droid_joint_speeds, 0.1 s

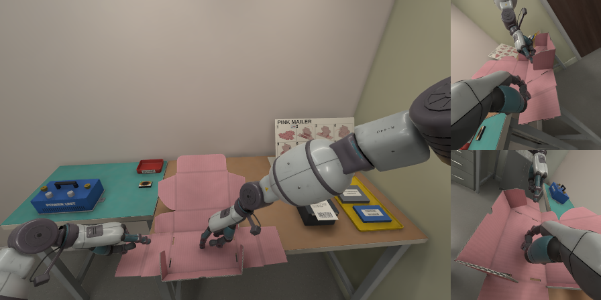R joints 121 13 -138 95 -47 16 134, 619 87 22, -2 -9 -100, 2 100 -9, 0, tips 44 95 117, 40 136 150, 8 50 80. L joints 6 38 20 114 75 -69 -60, 534 418 43, 29 -4 -96, -55 81 -20, 0, tips 44 -96 117, 40 -136 149, 8 -50 80. Torso joints 497. Base. Head 9 32. Camera 191 14 686, 84 14 -53, 16 -99 0

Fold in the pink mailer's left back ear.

[0.00, 0.00, 0.00, 0.00, 0.00, 0.00, 0.00, 1.00, 0.000, 0.000, 0.000, 0.000, 0.000, 0.000, 0.000, 0.000, 0.000, 0.48, 0.24, -0.30, -0.59, 0.30, -0.41, 0.37, 1.00, 0.000, 0.000, 0.000, 0.000, 0.000, 0.000, 0.000, 0.000, 0.000, -0.001, 0.000, 0.000, 0.00, 0.00, 0.00]
